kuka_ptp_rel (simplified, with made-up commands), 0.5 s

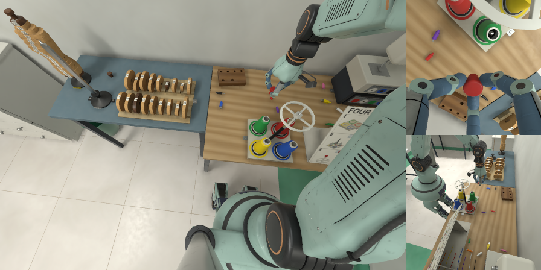R joints 3 16 107 1 49 -107, 448 -20 238, 1 0 -100, -25 97 0, 22, tips 0 -19 145, 16 9 145, -17 10 145. Torso joints 267. Base. Camera 29 216 740, 36 4 -93, 11 -99 0

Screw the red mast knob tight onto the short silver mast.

PTP_REL {A1 7.56, A2 -16.23, A3 9.51, A4 1.25, A5 6.86, A6 -8.12}
GRIP(7.1)
